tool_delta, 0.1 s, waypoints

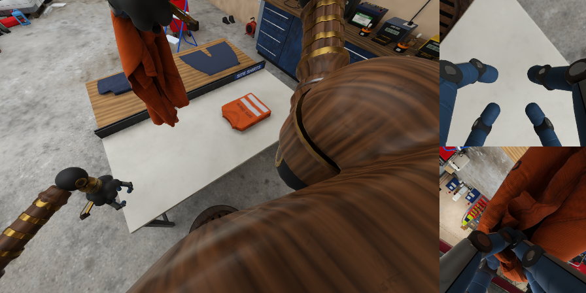R -217 168 510, -48 51 71, -83 0 -56, 7, tips 0 -8 181, 4 3 181, -4 18 180, -24 -1 173. L -507 780 150, 0 100 0, -83 0 -56, 59, tips 0 40 179, 39 0 179, 0 -39 179, -39 0 179. Base. Head -34 60. Camera 959, 0 87 49, 100 0 0

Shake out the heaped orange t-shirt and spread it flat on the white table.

R602501545500499500493t500535474i450498459m505453463r526500483 L499500500500500500501t500500500i500500500m500500500r500500500 B500500500
